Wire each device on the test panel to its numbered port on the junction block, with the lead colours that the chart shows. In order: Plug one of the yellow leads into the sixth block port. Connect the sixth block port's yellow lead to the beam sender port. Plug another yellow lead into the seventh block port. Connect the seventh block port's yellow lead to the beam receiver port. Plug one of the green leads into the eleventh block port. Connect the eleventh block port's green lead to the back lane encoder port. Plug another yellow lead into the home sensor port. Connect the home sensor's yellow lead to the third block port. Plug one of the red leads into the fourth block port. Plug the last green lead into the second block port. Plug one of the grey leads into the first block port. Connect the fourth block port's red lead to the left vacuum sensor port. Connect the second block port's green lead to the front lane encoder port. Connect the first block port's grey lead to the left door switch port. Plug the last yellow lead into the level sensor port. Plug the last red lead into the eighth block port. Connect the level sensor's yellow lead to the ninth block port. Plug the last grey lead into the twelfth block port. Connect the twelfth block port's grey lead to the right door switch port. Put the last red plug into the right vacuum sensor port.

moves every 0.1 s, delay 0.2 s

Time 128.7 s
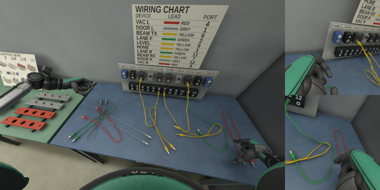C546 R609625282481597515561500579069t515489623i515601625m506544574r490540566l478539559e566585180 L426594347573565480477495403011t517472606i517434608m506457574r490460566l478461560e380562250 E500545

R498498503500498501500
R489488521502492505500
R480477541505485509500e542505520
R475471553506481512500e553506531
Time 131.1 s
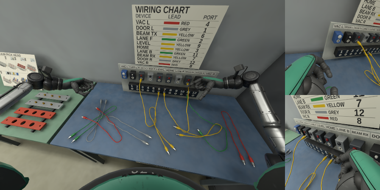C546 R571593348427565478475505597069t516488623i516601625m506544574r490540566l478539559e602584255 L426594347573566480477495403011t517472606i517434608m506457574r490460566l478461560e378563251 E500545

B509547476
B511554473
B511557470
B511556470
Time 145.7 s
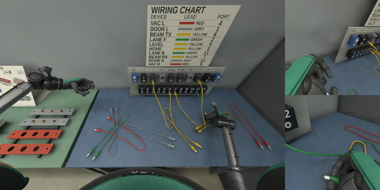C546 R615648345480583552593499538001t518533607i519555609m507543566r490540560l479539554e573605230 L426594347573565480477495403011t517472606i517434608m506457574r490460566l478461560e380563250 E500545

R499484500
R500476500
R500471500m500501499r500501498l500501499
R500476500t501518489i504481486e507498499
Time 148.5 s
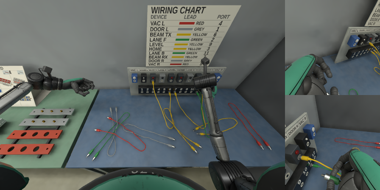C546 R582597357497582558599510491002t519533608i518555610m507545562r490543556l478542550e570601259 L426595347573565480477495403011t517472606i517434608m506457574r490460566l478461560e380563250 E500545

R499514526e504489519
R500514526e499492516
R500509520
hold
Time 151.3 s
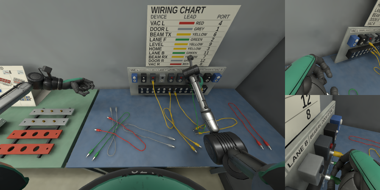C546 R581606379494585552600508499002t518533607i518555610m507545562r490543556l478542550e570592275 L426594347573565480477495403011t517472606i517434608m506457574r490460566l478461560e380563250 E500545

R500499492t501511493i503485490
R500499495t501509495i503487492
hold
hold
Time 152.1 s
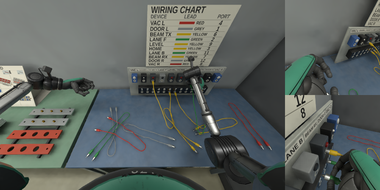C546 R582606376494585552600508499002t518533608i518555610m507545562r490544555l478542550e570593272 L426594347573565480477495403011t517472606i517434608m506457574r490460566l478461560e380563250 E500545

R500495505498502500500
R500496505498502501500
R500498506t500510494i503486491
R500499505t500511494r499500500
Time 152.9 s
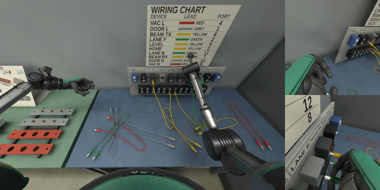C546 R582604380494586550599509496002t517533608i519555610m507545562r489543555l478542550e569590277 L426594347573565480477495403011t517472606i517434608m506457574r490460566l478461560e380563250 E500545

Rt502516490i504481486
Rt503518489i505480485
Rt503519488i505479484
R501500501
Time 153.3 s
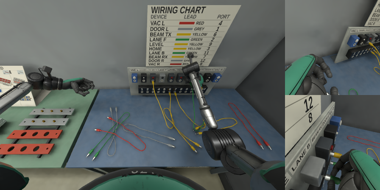C546 R582604380494586550599509496002t517533608i518555610m507545562r489543555l478542550e569590278 L426594347573565480477495403011t517472606i517434608m506457574r490460566l478461560e380563250 E500545

R501500498
R501500494
R501501491t502517490i505481486
R501500491t501515491i504483488
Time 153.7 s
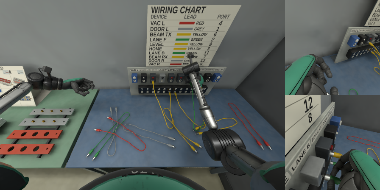C546 R582604379494586550600509496002t518533608i519555610m507545562r489543555l478542550e569590276 L426595347573565480477495403011t517472606i517434608m506457574r490460566l478461560e380563250 E500545

R500499494t501513492i504484489
Rt501509495i503488492
R500500500t500509495
hold
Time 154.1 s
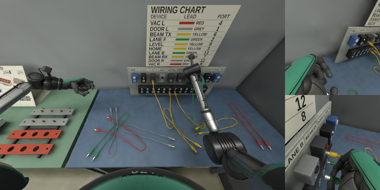C546 R582604377494586550599509496002t518533608i518555610m507545562r489543555l478542550e569592275 L426594347573565480477495403011t517472606i517434608m506457574r490460566l478461560e380563250 E500545

hold
hold
R501501501
R501503503499500500500
R501504504498500500500
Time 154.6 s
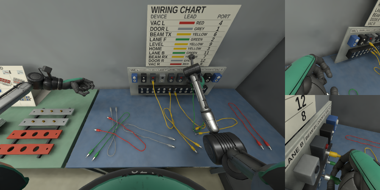C546 R582604377494586550599509496002t518533608i518555610m507545562r489543555l478542550e569592275 L426594347573565480477495403011t517472606i517434608m506457574r490460566l478461560e380563250 E500545

R501504504
R501503504499501500500
R500500505
R500499505
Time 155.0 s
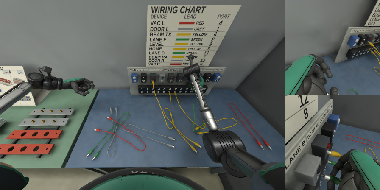C546 R582606378494587548599509496002t518533608i518555610m507545562r489543555l478542550e569591276 L426594347573565480477495403011t517472606i517434608m506457574r490460566l478461560e380563250 E500545

R500499504
Rt501511494i503486491
Rt502513492i504484489
Rt503515491i504482488
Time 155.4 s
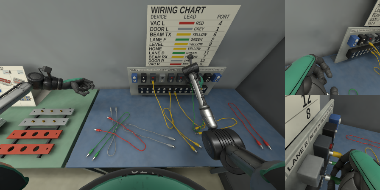C546 R582606380495588548599509495002t517533608i518555610m507545562r489543555l478542550e568590278 L426594347573565480477495403011t517472606i517434608m506457574r490460566l478461560e380563251 E500545

R500500503t503517490i504481486
Rt503518489i505479485
Rt503519488i505479484
R500500500
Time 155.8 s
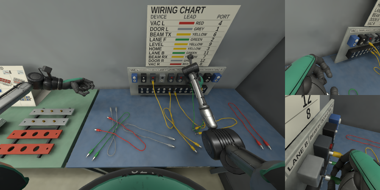C546 R582606380495588548599509495002t517533607i519555610m507545562r489543555l478542550e568590278 L426594347573565480477495403011t517472606i517434608m506457574r490460566l478461560e380563251 E500545

R500500496e505502495
R500500493
R500500491t502515491i504483488
Rt501510494i503487491
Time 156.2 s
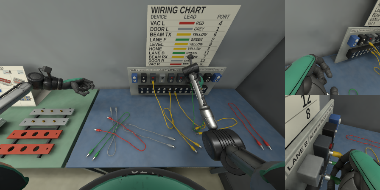C546 R582606379495587548599509495002t518533607i518555610m507545562r489543555l478542550e570590276 L426595347573565480477495403011t517472606i517434608m506457574r490460566l478461560e380563250 E500545

Rt501509495i503487492
hold
R500500500t500509495
R500499500
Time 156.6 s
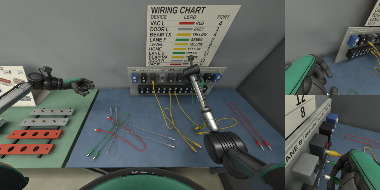C546 R582606377495587548599509495002t518533608i518555610m507545562r489543555l478542550e570591275 L426595347573565480477495403011t517472606i517434608m506457574r490460566l478461560e380563250 E500545

R499497500499499500500
R498495501499498500500
R498495502499498500500
R498495503499498499500
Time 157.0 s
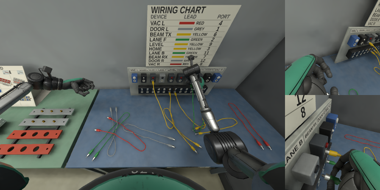C546 R582605377494588547600509496002t518533608i518555610m507545562r489543555l478542550e570591276 L426595347573565480477495403011t517472606i517434608m506457574r490460566l478461560e380563250 E500545

R499497504
R500498505
R500499505
R500500504
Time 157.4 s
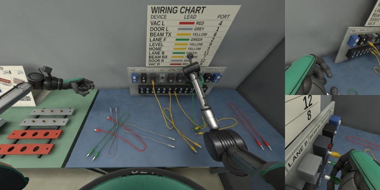C546 R581604378494588546600508498002t518533608i518555610m507545562r489543555l478542550e570590277 L426595347573565480477495403011t517472606i517434608m506457574r490460566l478461560e380563250 E500545

hold
hold
hold
hold
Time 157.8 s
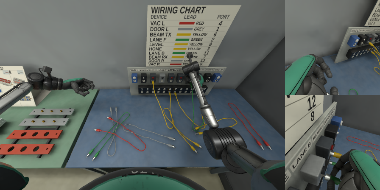C546 R581604380494588546600508498002t518533608i518555610m507545562r489543555l478542550e569589278 L426595347573565480477495403011t517472606i517434608m506457574r490460566l478461560e380563250 E500545

hold
R500498502
R500497503
Rt501510494
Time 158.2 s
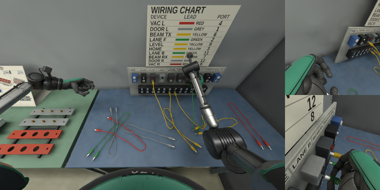C546 R581604380494588546600508498002t518533608i518555610m507545562r489543555l478542550e569589278 L426595347573565480477495403011t517472606i517434608m506457574r490460566l478461560e380563250 E500545

R500499502t501512493i503485490
Rt502514492i504483489
Rt502516491i504482487
Rt502518489i504480485
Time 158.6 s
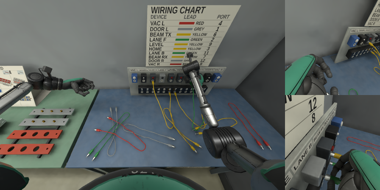C546 R581603380494588546600508498002t518533608i519555610m507545562r489543555l478542550e569589279 L426595347573565480477495403011t517472606i517434608m506457574r490460566l478461560e380563250 E500545

Rt502519488i505479484
hold
R499498502
R499496503
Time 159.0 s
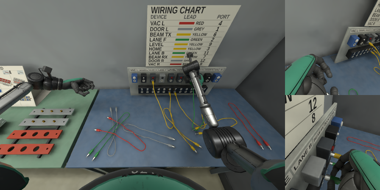C546 R581603380494588546600508498002t517533608i518555610m507545562r489543555l478542550e569589279 L426595347573565480477495403011t517472606i517434608m506457574r490460566l478461560e380563250 E500545

R498496506
R498496508
R497496510
R497497511
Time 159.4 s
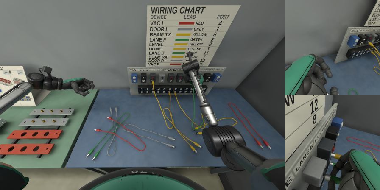C546 R581603381494589546600508497002t516533607i518555610m507545562r489543555l478542550e569588280 L426594347573565480477495403011t517472606i517434608m506457574r490460566l478461560e380563251 E500545

hold
R498498507
R499498503
R499499499
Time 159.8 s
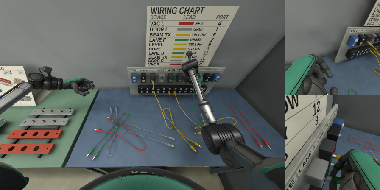C546 R581602383494589546600508497002t514534607i518556611m507545562r489543555l478542550e568587282 L426594348573566480477495403011t517472606i517434608m506457574r490460566l478461560e380563251 E500545

hold
hold
hold
R498498501
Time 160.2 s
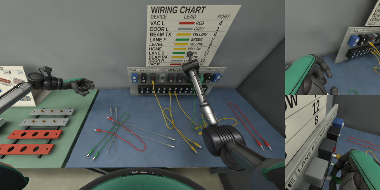C546 R581603381494588546600508497002t515534607i518556611m507545562r489543555l478542550e569588280 L426595347573565480477495403011t517472606i517434608m506457574r490460566l478461560e380563250 E500545

R498497502
R497495504
R497493507
R497493509
R497493511
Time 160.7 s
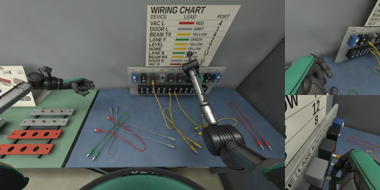C546 R581602382494589546600508497002t514534607i518556611m507545562r489543555l478542550e568587281 L426594347573565480477495403011t517472606i517434608m506457574r490460566l478461560e380563250 E500545

R497494511
hold
R495495509e502495504
R495496508e504495504
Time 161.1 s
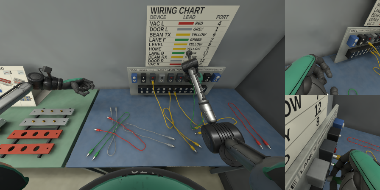C546 R581602383494589546600508497002t513534607i518556611m507545562r489543555l478542550e568586283 L426594348573566480477495403011t517472606i517434608m506457574r490460566l478461560e380563251 E500545

R497497507e504496503
R500497507
R498499507
R497500506
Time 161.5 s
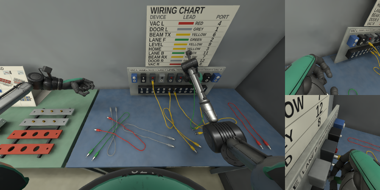C546 R581602384494589546600508497002t513534607i518556612m507545562r489543555l478542550e569586282 L426594348573566480477495403011t517472606i517434608m506457574r490460566l478461560e379563251 E500545

R497500503
R498500499
R498499498
hold
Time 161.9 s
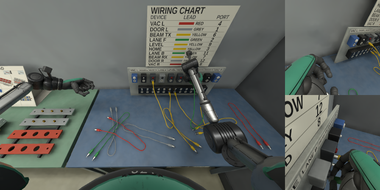C546 R581602383494588547600508497002t514534607i518556612m507545562r489543555l478542550e570586281 L426594347573566480477495403011t517472606i517434608m506457574r490460566l478461560e380563251 E500545

hold
hold
Rt502510495i502487492
R499499500t499500500i500499500
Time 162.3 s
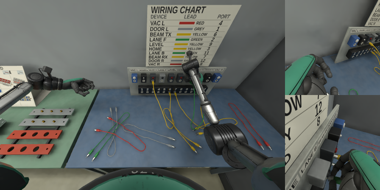C546 R581602382494588546600508498002t515534607i518556611m507545562r489543555l478542550e570587280 L426595347573565479477495403011t517472606i517434608m506457574r490460566l478461560e380563250 E500545

Rt499499500i497501500
Rt500498500i494503500
Rt500497500i498503500
Rt500497500i499503500
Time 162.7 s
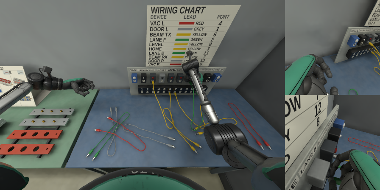C546 R581602382494588546600508498003t514533607i519557612m507545562r489543555l478542550e570587281 L426595347573565480477495403011t517472606i517434608m506457574r490460566l478461560e380563250 E500545

Rt501492501i499510498m500499504r500498504l500498503
Rt502494501i499508497m500498507r500499503l500499503
Rt502498499i500504497m500498508r500498506l501498505
Rt502502499m500500506r500499504l501499502
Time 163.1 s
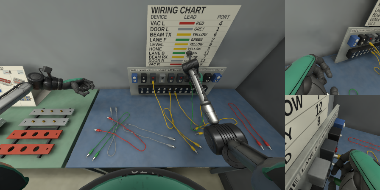C546 R581602382494588546600508498013t515527607i517565610m507544565r490542558l478541552e570587281 L426595347573565480477495403011t517472606i517434608m506457574r490460566l478461560e380563250 E500545

Ri500499499m500501505l501498503
Rt501502500r500500502l501499503
R501500499r500500502
Rr500500502
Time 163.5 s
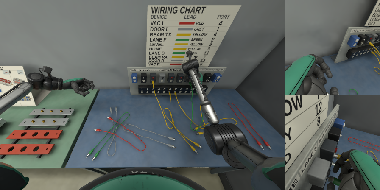C546 R581602382494588546600508498013t517527607i517566608m507544573r490541562l478539556e570587280 L426595347573565480477495403011t517472606i517434608m506457574r490460566l478461560e380563250 E500545

R501500500r500500502l500500502
hold
hold
Rr500499501
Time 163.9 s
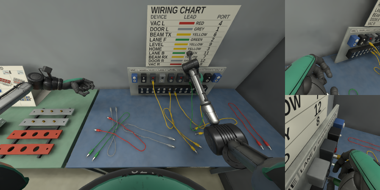C546 R581602382494588546600508498011t517529607i517566608m507544574r490541565l479539559e570587280 L426595347573565480477495403011t517472606i517434608m506457574r490460566l478461560e380563250 E500545

hold
hold
hold
R499504494506499501500
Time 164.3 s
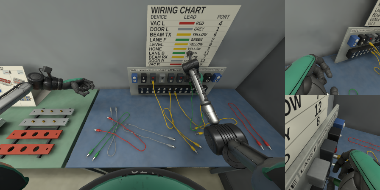C546 R581602382494588546600508498011t517529607i517566608m507544574r490540566l478539560e570587280 L426595347573565480477495403011t517472606i517434608m506457574r490460566l478461560e380563250 E500545

R497508490511498501500t500502500i500497500
R498507491509498500500t500505500i501495500
Ri501495500
R500499500501500500500i501495500
